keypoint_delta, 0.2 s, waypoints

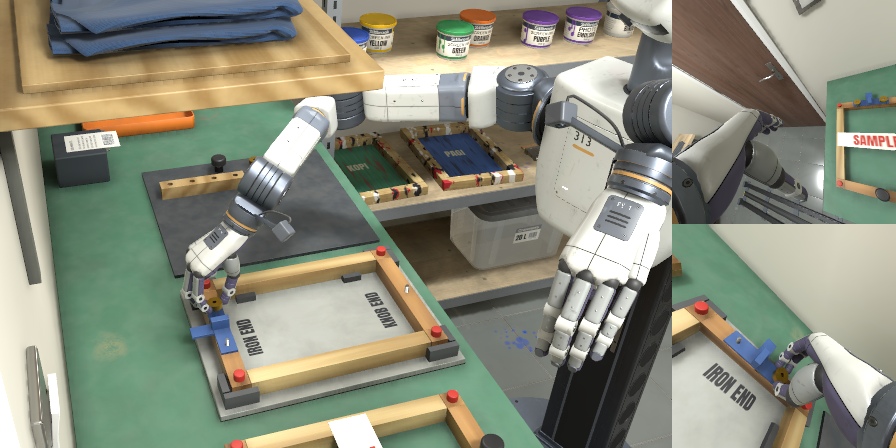R -165 858 1033, 1 100 0, -86 0 -51, 17, tips 14 31 124, 24 64 125, 5 63 125, -10 43 56, -22 42 51. L 265 512 612, 0 100 0, 59 0 81, 96, tips 15 12 123, 21 -106 124, 4 -106 125, -13 -107 122, -28 -104 102. Base. Camera 924, 3 56 83, 100 -5 0

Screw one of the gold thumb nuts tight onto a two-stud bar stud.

R499500500490499481510499515t502512496i499494498m500496498r500500500l501499501 L500500500 B500500500
